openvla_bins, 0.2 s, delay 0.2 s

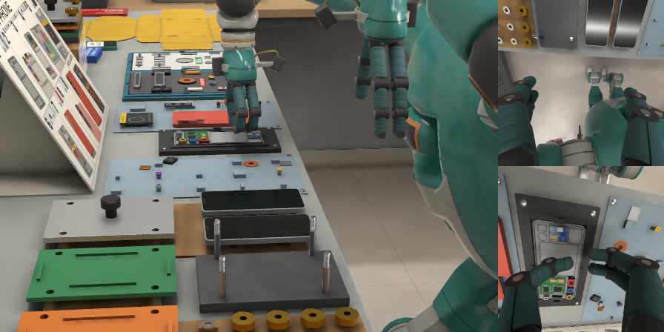R -16 -62 1470, 2 96 27, 29 25 -92, 19, tips 0 -19 129, 12 17 131, -12 17 131. L 159 -76 1050, -1 92 38, -11 -38 92, 126, tips 0 75 145, 12 -74 147, -12 -74 147. Base. Camera 526, 1 -93 -38

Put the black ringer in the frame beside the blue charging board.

108 132 116 132 93 116 37 128 128 128 128 128 128 128 128 128 128 128 128 128 128 128 255 128 128 128 128 128 128 128 128 128 128 128 128
